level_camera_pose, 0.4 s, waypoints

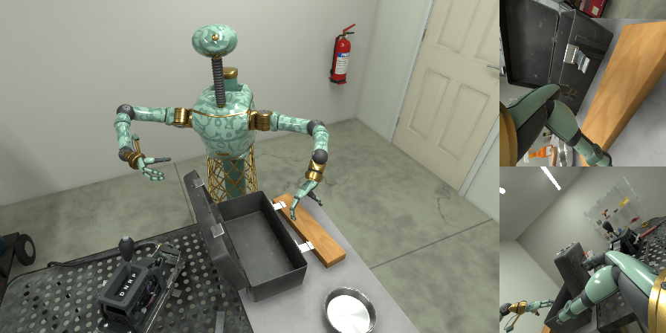R -327 680 858, 100 3 -3, -3 -6 -100, 81, tips 13 -10 103, 18 89 104, 3 90 105. L 175 827 764, 25 88 -40, 88 -3 48, 81, tips 13 21 98, 18 -100 98, 3 -100 99. Camera 905, -2 63 78, 100 4 0
R418670465600503497497494400081t500500500i500500500m500500500 L544707441525588460588497548081t500500500i500500500m500500500

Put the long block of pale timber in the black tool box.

L544721442525588460588497548081i500501500
